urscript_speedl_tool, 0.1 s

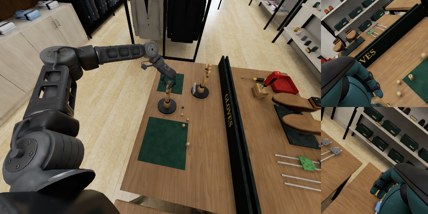R 485 399 -280, 0 100 1, 100 0 -6, 56, tips 15 11 124, 24 82 125, 6 82 125, -10 41 66. L 44 518 501, 3 100 -1, -94 3 35, 8, tips 16 -33 124, 24 -56 125, 6 -58 125, -11 -44 55. Base. Head 53 56. Camera 1522, 0 83 56, 100 0 0

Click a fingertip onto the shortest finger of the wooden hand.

speedl(in_tool([0.000, 0.000, 0.000, 0.00, 0.00, 0.00]), a=5) # right
rq_move(107) # right
set_thumb([0.000, 0.000, 0.000]) # right
set_index([0.000, 0.000, 0.000]) # right
set_middle([0.000, 0.000, 0.000]) # right
set_ring([0.000, 0.000, 0.000]) # right
speedl(in_tool([0.004, 0.007, 0.043, 0.00, 0.00, 0.00]), a=5) # left
rq_move(255) # left
set_thumb([0.000, 0.000, 0.000]) # left
set_index([0.000, 0.000, 0.000]) # left
set_middle([0.000, 0.000, 0.000]) # left
set_ring([0.000, 0.000, 0.000]) # left
set_base([0.000, 0.000, 0.00])
set_head([0.00, 0.00])
